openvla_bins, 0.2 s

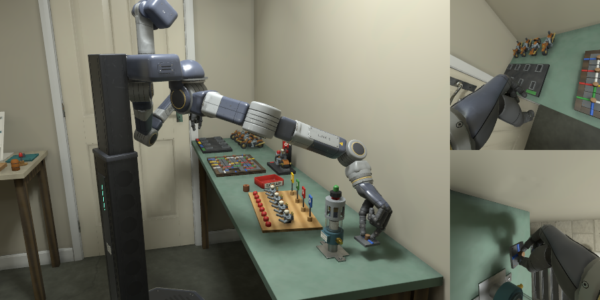R 407 236 1035, -35 93 -9, 81 25 -52, 3, tips 15 33 125, 16 58 126, 7 44 69, -10 41 61, -21 40 55. L -158 -126 2047, 3 97 26, -50 23 -83, 20, tips 15 -22 125, 15 -72 126, 6 -44 74, -10 -40 66, -21 -40 59. Base. Camera 566, -2 -97 -25

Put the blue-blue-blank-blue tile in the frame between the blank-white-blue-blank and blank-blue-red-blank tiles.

127 107 152 129 102 120 0 128 128 128 128 128 128 128 128 128 128 128 128 128 128 128 128 128 128 128 128 128 54 128 128 128 128 128 128 128 128 128 128 128 128 128 128 128 128 128 128
